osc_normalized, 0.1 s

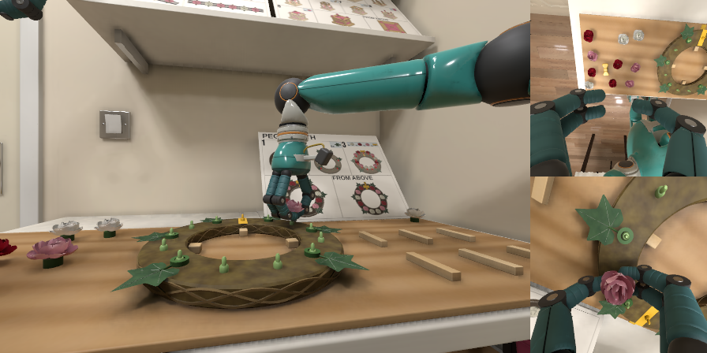R 556 -128 899, 0 1 -100, -55 83 1, 8, tips 0 -17 130, 12 8 131, -12 8 131. L 480 284 1179, 0 0 -100, 0 -100 0, 32, tips 0 25 130, 12 -24 131, -12 -24 131. Base. Head -9 0. Camera 184 -15 981, 99 -16 0, -16 -99 0

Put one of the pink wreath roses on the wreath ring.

[0.000, -0.005, -0.011, 0.000, 0.000, 0.000, 0.92, 0.000, 0.000, 0.000, 0.000, 0.000, 0.000, 0.000, 0.000, 0.000, 0.000, 0.000, 0.000, 0.000, 0.000, 0.000, 0.49, 0.000, 0.000, 0.000, 0.000, 0.000, 0.000, 0.000, 0.000, 0.000, 0.000, 0.000, 0.000, 0.000, 0.000]
